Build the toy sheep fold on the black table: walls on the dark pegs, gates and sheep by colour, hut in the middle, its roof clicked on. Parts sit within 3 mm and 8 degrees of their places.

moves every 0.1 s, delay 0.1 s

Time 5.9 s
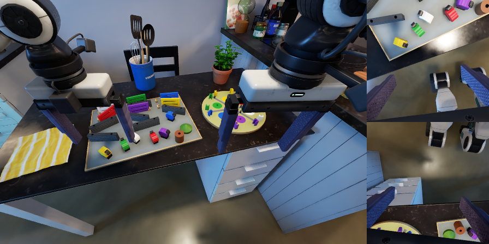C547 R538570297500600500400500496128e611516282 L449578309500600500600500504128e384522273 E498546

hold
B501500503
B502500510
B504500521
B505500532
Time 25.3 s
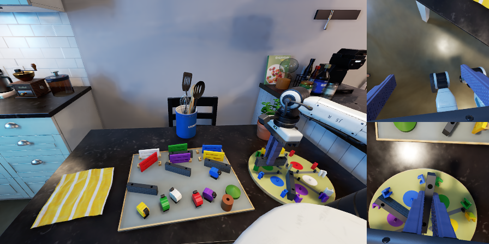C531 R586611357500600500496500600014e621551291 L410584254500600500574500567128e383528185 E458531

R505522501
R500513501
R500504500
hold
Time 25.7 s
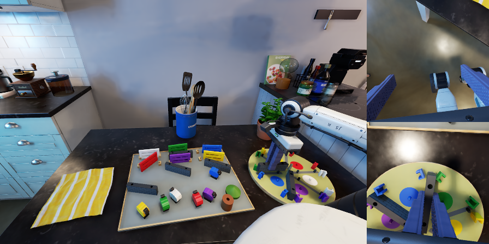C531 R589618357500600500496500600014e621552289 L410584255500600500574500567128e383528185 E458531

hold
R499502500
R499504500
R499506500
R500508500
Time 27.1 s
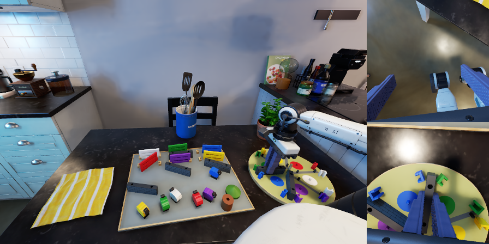C531 R588624357500600500496500600014e621551290 L410584255500600500574500567128e383528185 E458531

hold
hold
hold
hold
R500487500e500503499
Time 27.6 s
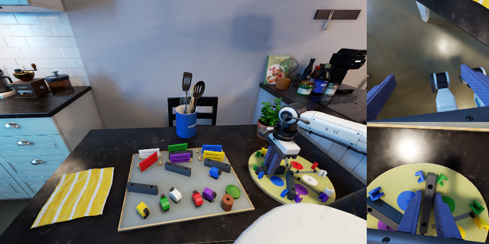C531 R588624357500600500496500600024e621551289 L410584255500600500574500567128e383528185 E458531

R497474500500500500507e499502502
R486472498e498499506
R472478495499501500500e496496512
R460486493e494495517
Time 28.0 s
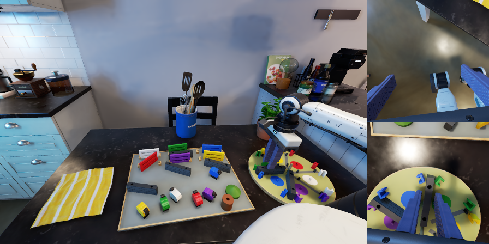C531 R584614357500600500496500600031e621552290 L410584255500600500574500567128e383528185 E458531

R451492493500501500500e491495522
R447497492500502500500e490494524
R446498492e486491529
R446499491500502501500e482491531
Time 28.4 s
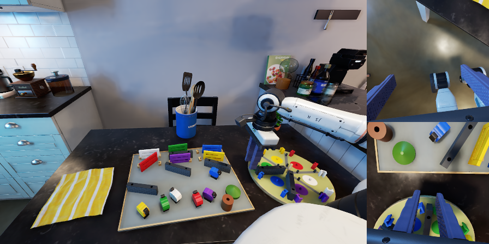C531 R563611353500600500498500600031e617549299 L410584255500600500574500567128e383528185 E458531

R446499491500503501500
R446499491500503501500
R446500491500503501500
R446499492500503501500
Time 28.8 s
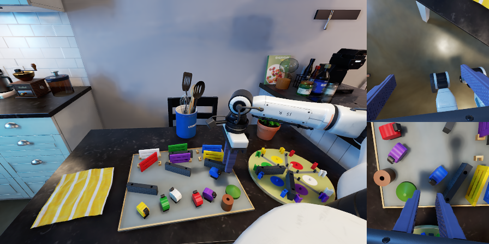C531 R539610349500600500502500600031e608544314 L410584255500600500574500567128e383528185 E458531

R447499492500503501500
R447499492500503501500
R446499491500503501500
R446499492e451487525
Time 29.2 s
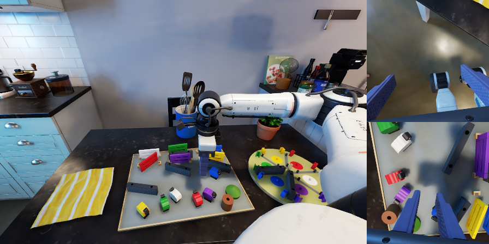C531 R515610345500600500507500600031e591539329 L410584255500600500574500567128e383528185 E458531

R447499492500502500500e451486521
R446498492500503501500
R446499491500502501500
R446500492500502501500
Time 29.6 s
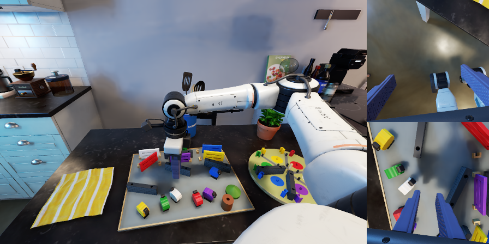C531 R494609342500600500510500599031e569533338 L410584255500600500574500567128e383528185 E458531

R447500492
R450504492500501501500
R456509493
R468515495e469504498
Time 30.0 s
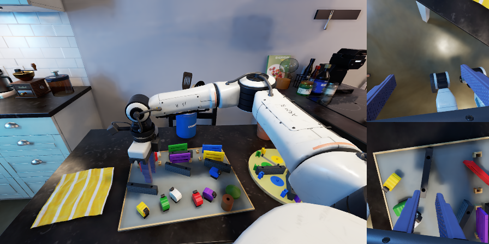C531 R469611337500600500513500599031e546533341 L410584255500600500574500567128e383528185 E458531

R481517497e481504498
R493511500
R499504501
hold
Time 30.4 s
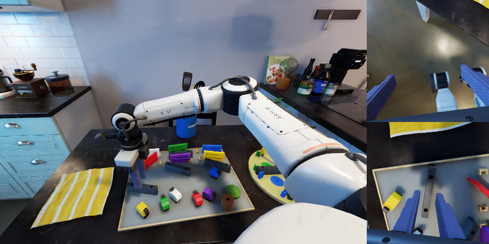C531 R462616336500600500513500599031e535535340 L410584254500600500574500567128e383528185 E458531

R500500500500501500500
hold
hold
R501511500
